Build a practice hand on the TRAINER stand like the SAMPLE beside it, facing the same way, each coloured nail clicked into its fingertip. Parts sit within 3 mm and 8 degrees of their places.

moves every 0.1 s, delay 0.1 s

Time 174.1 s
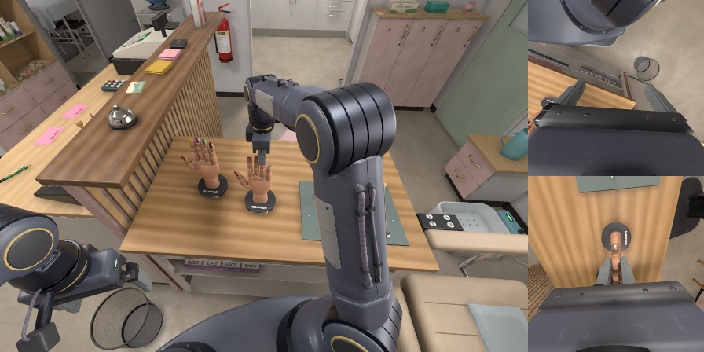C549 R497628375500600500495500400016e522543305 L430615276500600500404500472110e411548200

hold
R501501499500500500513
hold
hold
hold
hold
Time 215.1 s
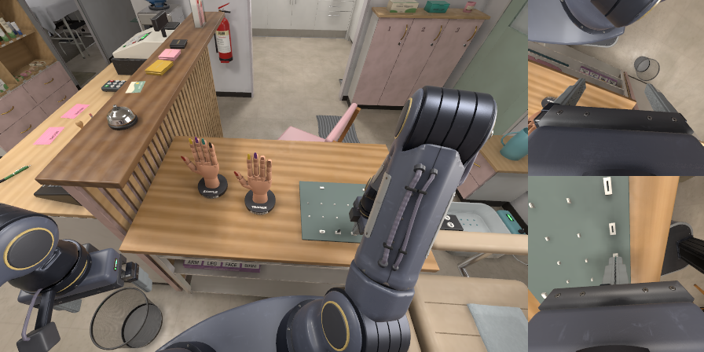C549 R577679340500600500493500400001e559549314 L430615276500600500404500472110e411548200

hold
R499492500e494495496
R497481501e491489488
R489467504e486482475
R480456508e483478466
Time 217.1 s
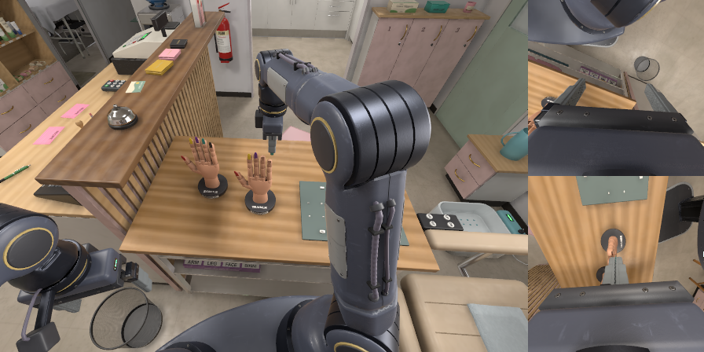C550 R502612371500600500495500400001e525539297 L430615276500600500404500472110e411548200

R489506504
hold
R500502499
R501500499
hold
hold
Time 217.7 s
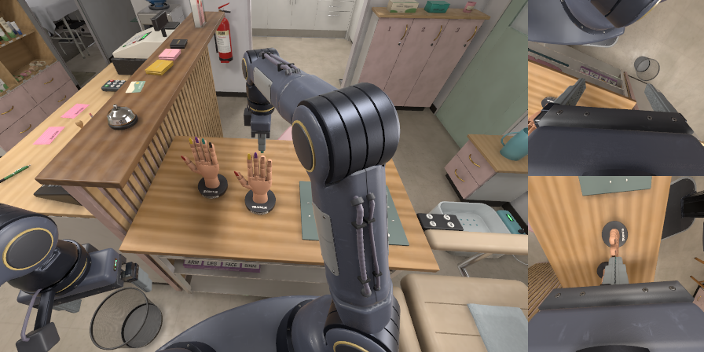C550 R497614373500600500495500400001e520541300 L430615276500600500404500472110e411548200

hold
hold
R502499499
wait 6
R501503498500499500500
R501507498
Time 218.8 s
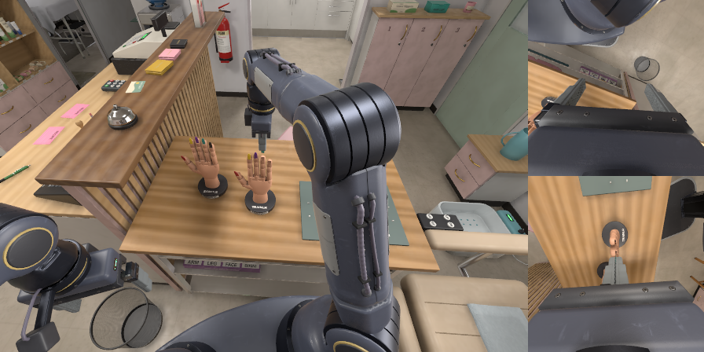C550 R498614373500600500495500400001e521541300 L430615276500600500404500472110e411548200

R501507499500498500500
R501507499
R501507499
R501507499
R500506500
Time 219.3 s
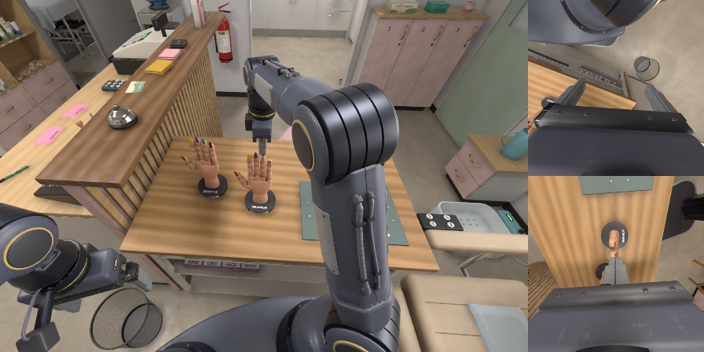C550 R498618373500600500497500400001e520542300 L430615276500600500404500472110e411548200

R500506500
R501506500
R501507499
R501508499
R501509498
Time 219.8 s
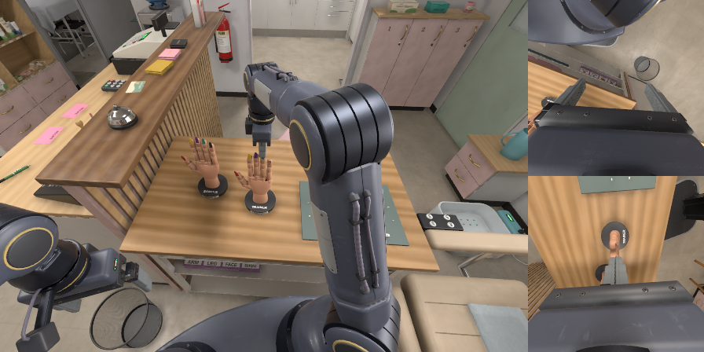C549 R497621374500600500497500400001e520542301 L430615276500600500404500472110e411548200

hold
R501505499
hold
hold
R501503499500501499500
R501500499500503499500
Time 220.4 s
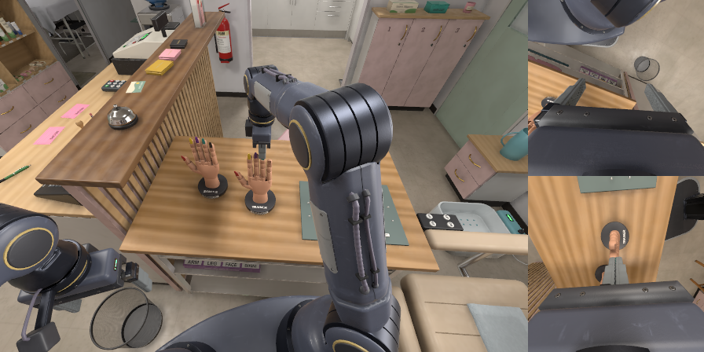C549 R497622374500600500497500400001e520542302 L430615276500600500404500472110e411548201

R501497499
R501495499
R501494499
hold
R501499499
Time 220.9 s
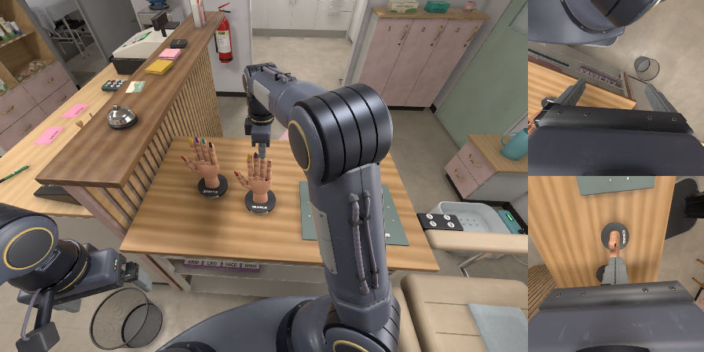C550 R497621373501600500494500400001e519542301 L430615276500600500404500472110e411548200

hold
hold
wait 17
R501503499
R501505499500500501515
R501504499
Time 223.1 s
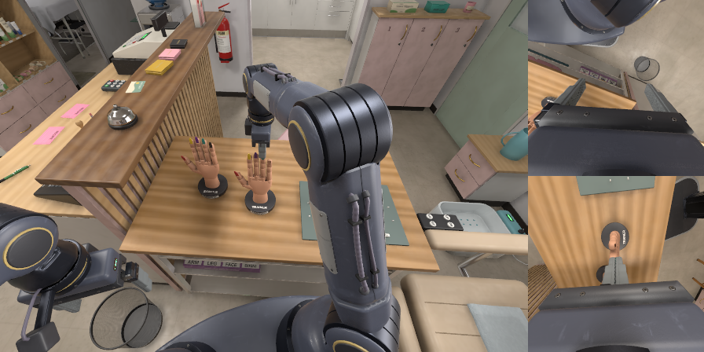C550 R498622373500600500494500400001e519542301 L430615276500600500404500472110e411548200

R501501499500500500500
hold
hold
hold
R501490499e498499497
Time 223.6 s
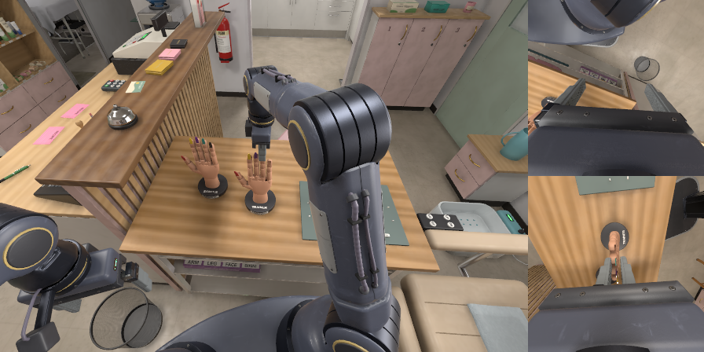C550 R498623373500600500494500400016e519542301 L430615276500600500404500472110e411548200

R503482498
R511478494
R523483488
R539498480
R550516475
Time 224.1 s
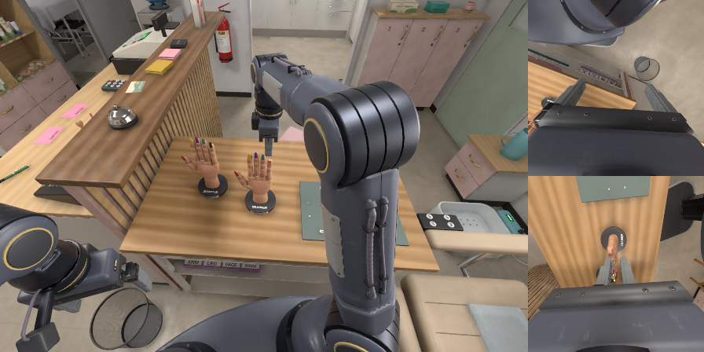C550 R504615370500600500494500400016e523540297 L430615275500600500404500472110e411548200

R555530473
R554536473e529493486
R553539473e525495490
R551541474
R549542475
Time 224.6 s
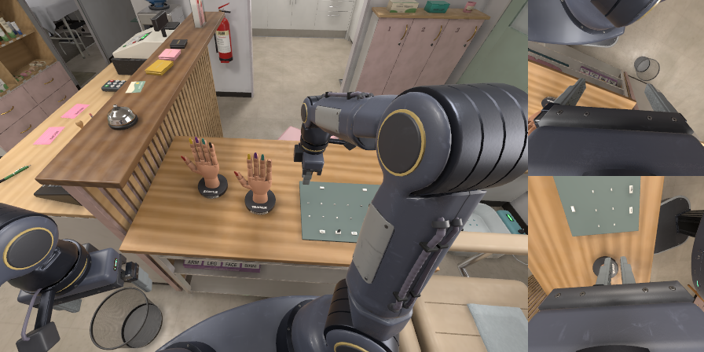C549 R532633356500600500494500400016e540535290 L430615276500600500404500472110e411548200

R548545475
R546545477
R544546478500501500500
R537543481
R529538485
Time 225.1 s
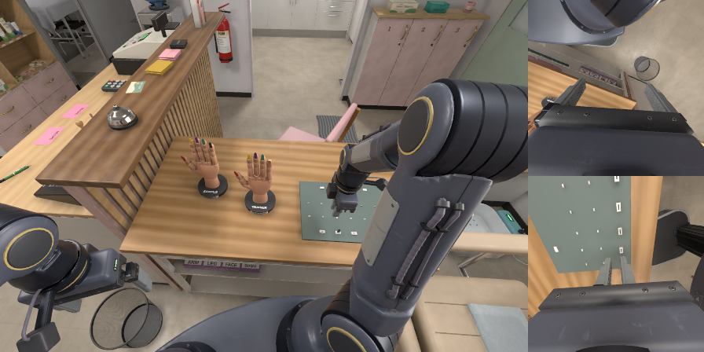C549 R557658344499600500494500400016e548537295 L430615276500600500404500472110e411548200

R517528491
R508518495
R502508499
R500502499
hold
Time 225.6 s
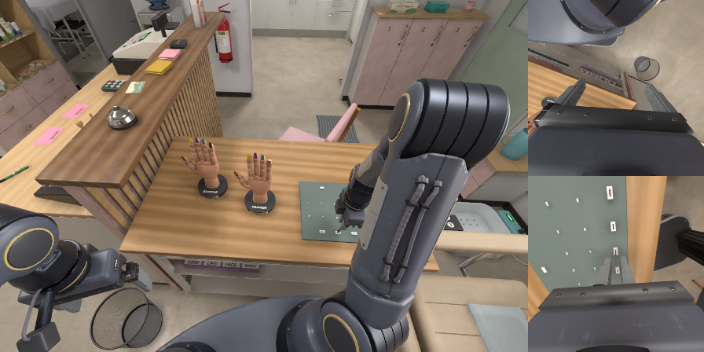C550 R563669341500600500494500400016e551542305 L430615276500600500404500472110e411548200

hold
hold
hold
R500499500
R499499500
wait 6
R500505499
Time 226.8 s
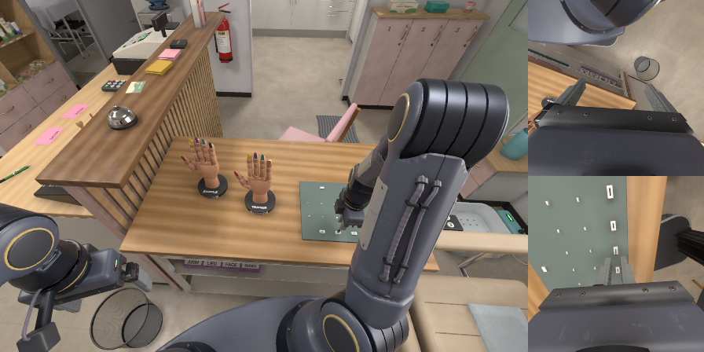C549 R563669341500600500494500400016e551542305 L430615276500600500404500472110e411548200

R500511499
R501518499
R500521500501499500500e499512520
R500518500
R500511499
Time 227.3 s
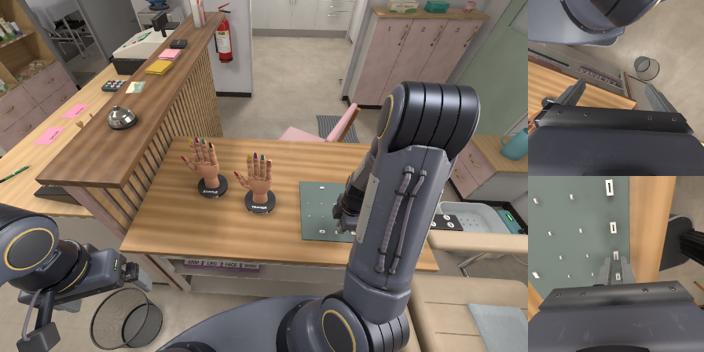C550 R563677341500600500494500400016e551546312 L430615276500600500404500472110e411548200

hold
R500501499
hold
R500499499500500500484
hold
hold
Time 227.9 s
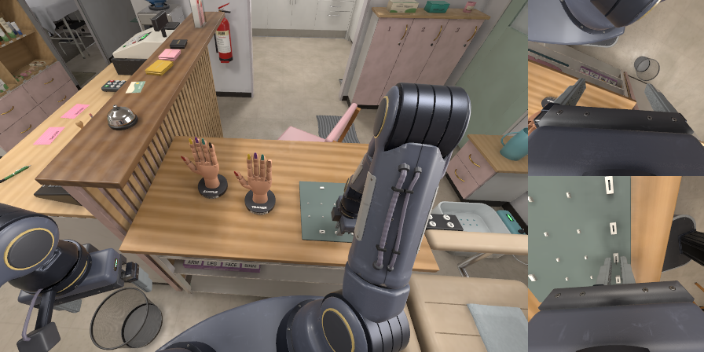C550 R563679341500600500494500400016e551548314 L430616276500600500404500472110e411548200

hold
hold
hold
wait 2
R500492500
R499481501
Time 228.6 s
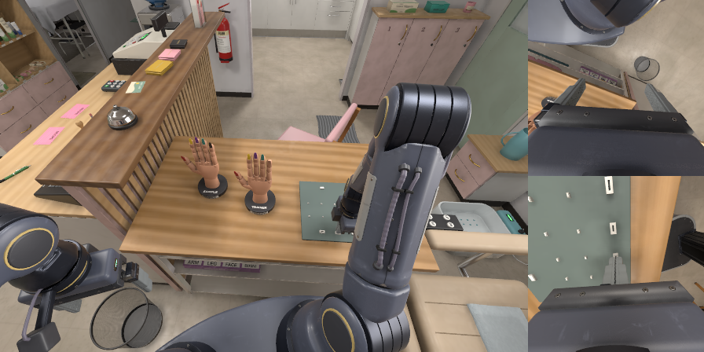C550 R563679341500600500494500400001e551547314 L430616276500600500404500472110e411548200

R491466504
R482454508
R472448513
R466448518500501500500
R461450521e487490474
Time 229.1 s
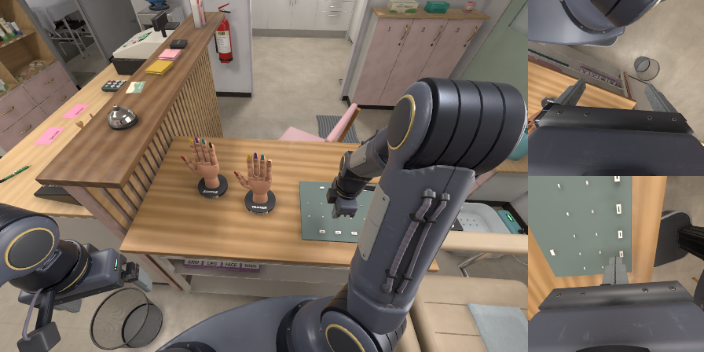C549 R554658346500600501494501400001e547538299 L430616276500600500404500472110e411548201

R457451522
R455454523499501500500
R453455524
R451457525500501500500
R451460525
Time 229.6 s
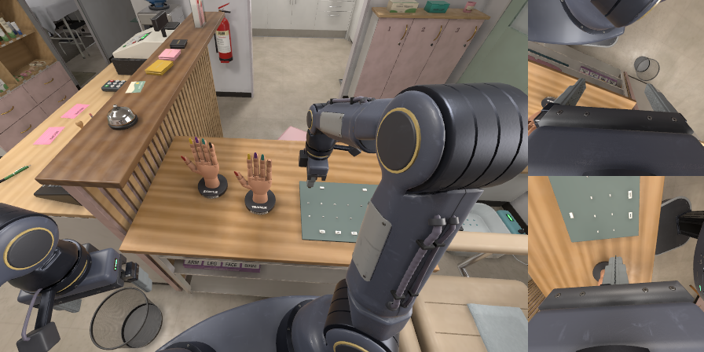C549 R531632358500600500493500400001e540535290 L430615276500600500404500472110e411548200

R451464525
R452468525
R457477522e470510515
R467487516e474510513
R480498510
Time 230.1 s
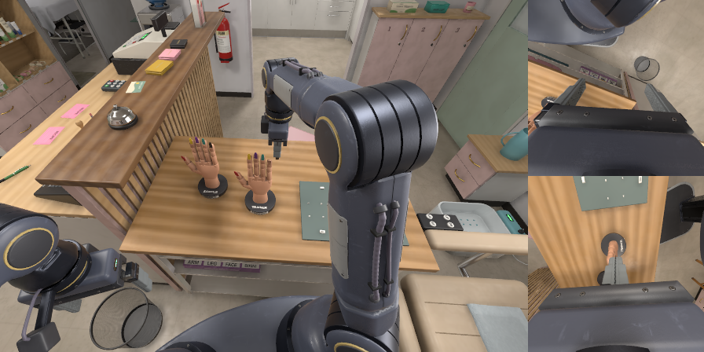C550 R506616370501600500492500400001e526538296 L430615276500600500404500472110e411548200

R491505505
R498505501
hold
R501500499
hold
hold
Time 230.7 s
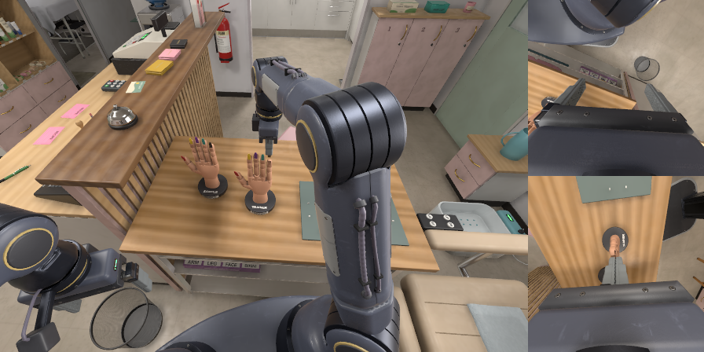C549 R502618373500600500492500400001e521541299 L430615276500600500404500472110e411548200

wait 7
R501503499500501500500
R502506499500502500500
R502508499
R501507499500501500500
R501507499
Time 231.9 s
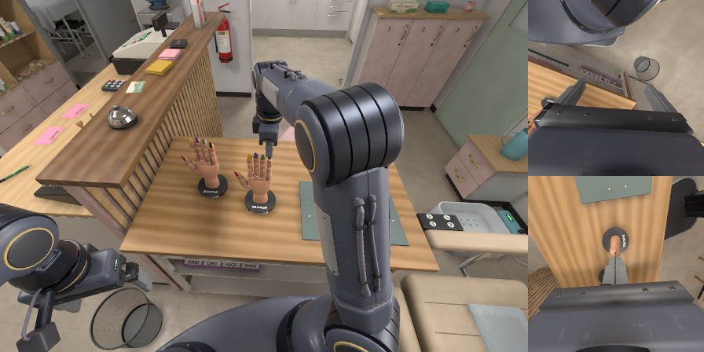C550 R503620373500600500490500400001e521541299 L430615276500600500404500472110e411548200

R501507499
R501507500
R501506501
R501506501
R501506499
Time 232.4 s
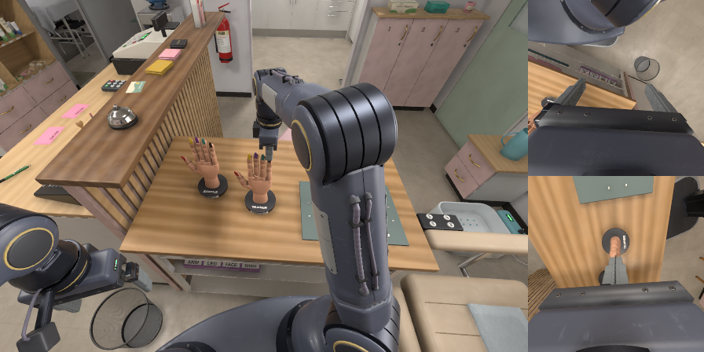C550 R503624373500600500490500400001e520542300 L430615276500600500404500472110e411548200

R501508498
R501509498
R501507499
hold
hold
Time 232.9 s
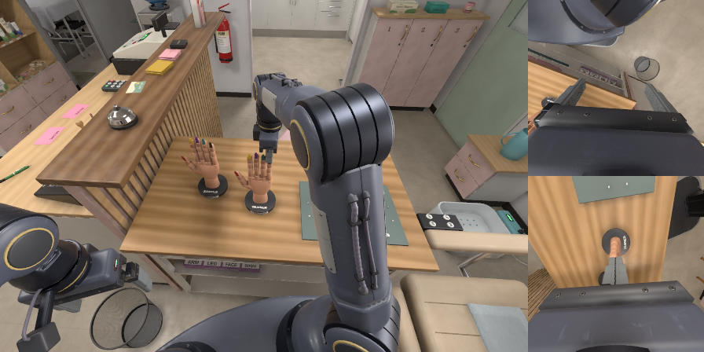C549 R503626373500600500490500400001e520542301 L430616276500600500404500472110e411548201

R501503499500498500500
R501500499500496500500
R501497499
R501495499
R500495499
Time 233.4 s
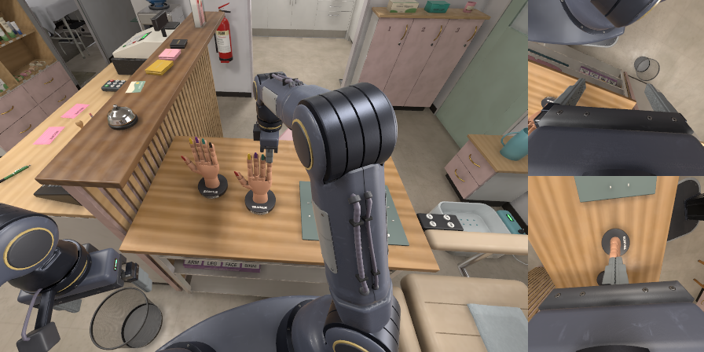C550 R503626373500600500494500400001e520542301 L430615276500600500404500472110e411548200

hold
hold
R501499499
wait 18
R501503499
R501505499500500500515
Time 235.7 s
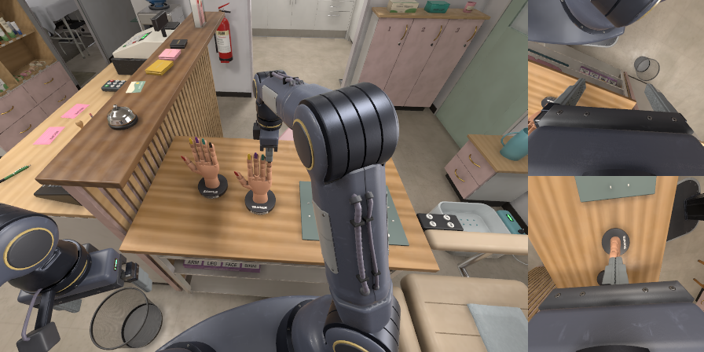C550 R503625373500600500494500400001e521542301 L430615276500600500404500472110e411548200

R501504499
hold
hold
hold
hold
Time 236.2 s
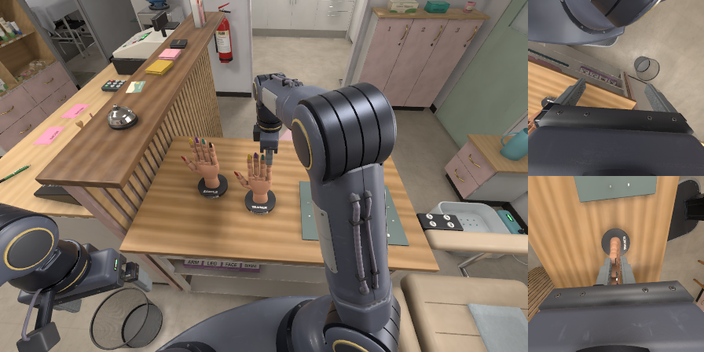C550 R503627373500600500494500400016e520542301 L430615276500600500404500472110e411548200

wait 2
R501492498
R504485496500500500540
R516479488500500500540
R529477478500500501540e525485477
R541479469500500501540
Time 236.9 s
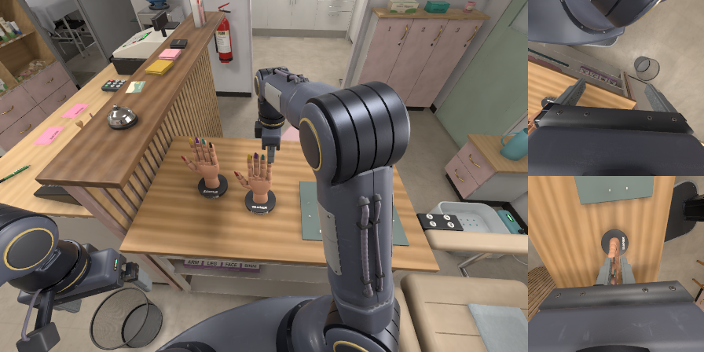C550 R506621371500600500494500400016e524540298 L430615275500600500404500472110e411548200

R547481464500500500540
R544485467500500500536
R537489473
R526493480499500499500
R516496488
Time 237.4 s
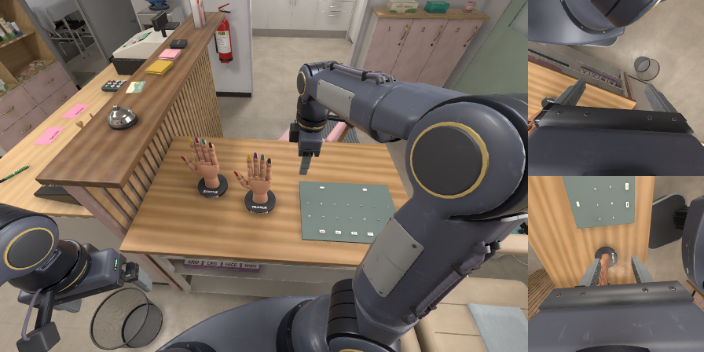C549 R527612355499600501494501400056e547533282 L430615276500600500404500472110e411548201

R507498495
hold
R500500499
hold
hold
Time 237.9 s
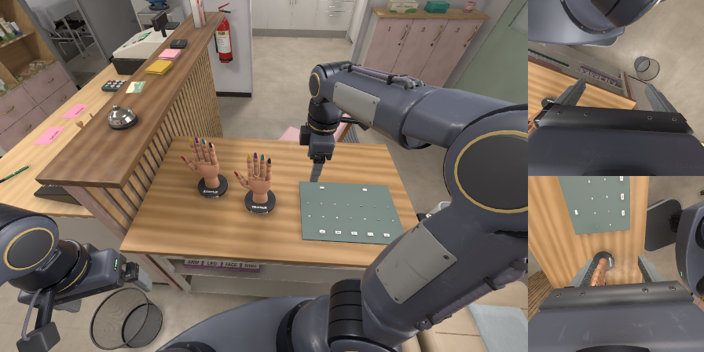C549 R531612352500600500494500400080e552533279 L430615276500600500404500472110e411548200

hold
hold
hold
hold
hold
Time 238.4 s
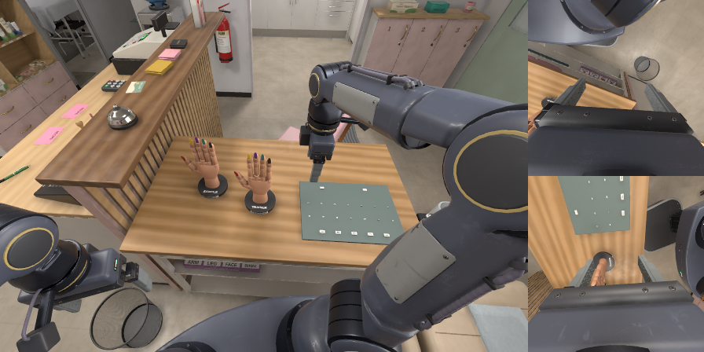C549 R531612352500600500494500400080e552533279 L430615276500600500404500472110e411548200

hold
hold
hold
hold
hold
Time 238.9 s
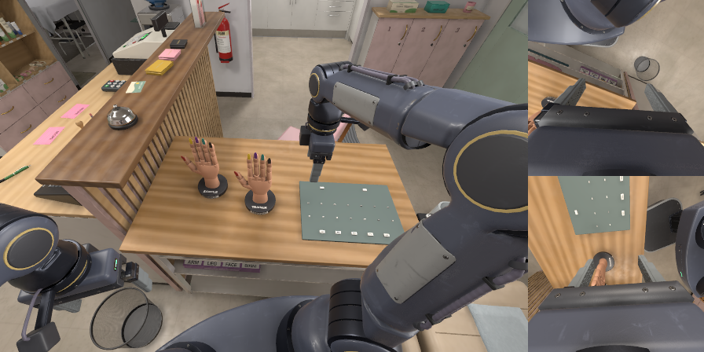C549 R531612352500600500494500400080e552533279 L430615276500600500404500472110e411548200

done
